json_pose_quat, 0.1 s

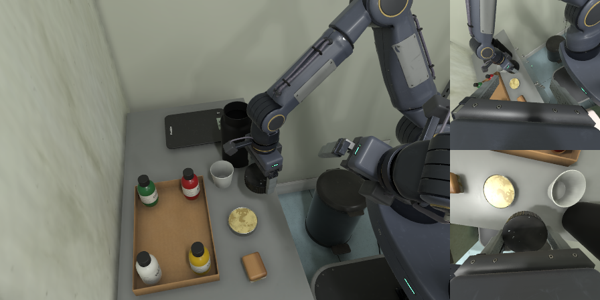R 448 -257 93, 0 0 -100, 25 -97 0, 86. L 355 -43 355, -3 -65 -76, -78 49 -39, 110. Camera 616 251 771, -10 -67 -73, -98 17 -3
{"right": {"position": [0.448, -0.257, 0.093], "rotation": [0.001, -0.992, -0.127, -0.001], "gripper": 0.086}, "left": {"position": [0.355, -0.043, 0.355], "rotation": [0.163, 0.401, -0.848, 0.305], "gripper": 0.110}}

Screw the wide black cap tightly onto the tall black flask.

{"right": {"position": [0.450, -0.258, 0.093], "rotation": [0.001, -0.992, -0.126, 0.000], "gripper": 0.076}, "left": {"position": [0.356, -0.044, 0.355]}}
